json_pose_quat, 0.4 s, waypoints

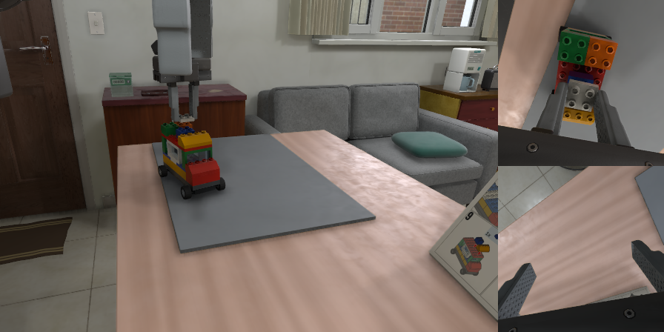R 458 -75 1161, 0 0 -100, 0 100 0, 110. L 361 372 993, 0 0 -100, 84 55 0, 31. Base. Camera 510 -375 1184, -1 92 -38, 100 2 2
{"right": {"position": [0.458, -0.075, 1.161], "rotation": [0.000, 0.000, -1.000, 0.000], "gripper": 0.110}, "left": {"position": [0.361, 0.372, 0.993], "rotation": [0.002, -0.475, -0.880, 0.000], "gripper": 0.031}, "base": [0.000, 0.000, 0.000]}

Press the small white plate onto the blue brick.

{"right": {"position": [0.457, -0.074, 1.162]}, "left": {"position": [0.362, 0.367, 0.985], "rotation": [0.000, -0.462, -0.887, -0.001], "gripper": 0.019}}
